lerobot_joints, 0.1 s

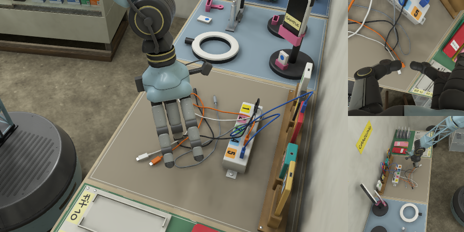R joints 4 46 1 93 -21 29 75, 844 -92 97, 23 -17 -96, 45 -85 26, 18, tips 0 -22 158, 30 124 157, 0 20 160, -30 118 163. Torso joints 522. Camera 1022 -598 721, -23 64 -73, 94 33 -1
{"j1.pos": 4.2, "j2.pos": 45.5, "j3.pos": 1.0, "j4.pos": 93.3, "j5.pos": -20.5, "j6.pos": 28.8, "j7.pos": 74.6, "grip.pos": 12, "thumb_x.pos": 0.0, "thumb_y.pos": -22.1, "thumb_z.pos": 157.9, "index_x.pos": 30.3, "index_y.pos": 124.5, "index_z.pos": 157.0, "middle_x.pos": 0.0, "middle_y.pos": 19.6, "middle_z.pos": 160.5, "ring_x.pos": -30.3, "ring_y.pos": 118.4, "ring_z.pos": 162.6, "t1.pos": 522.0}

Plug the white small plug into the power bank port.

{"j1.pos": 3.9, "j2.pos": 47.5, "j3.pos": 0.4, "j4.pos": 91.9, "j5.pos": -22.0, "j6.pos": 36.4, "j7.pos": 71.1, "grip.pos": 12, "thumb_x.pos": 0.0, "thumb_y.pos": -22.1, "thumb_z.pos": 157.7, "index_x.pos": 30.3, "index_y.pos": 124.2, "index_z.pos": 157.0, "middle_x.pos": 0.0, "middle_y.pos": 19.8, "middle_z.pos": 160.5, "ring_x.pos": -30.3, "ring_y.pos": 123.2, "ring_z.pos": 158.7, "t1.pos": 522.0}
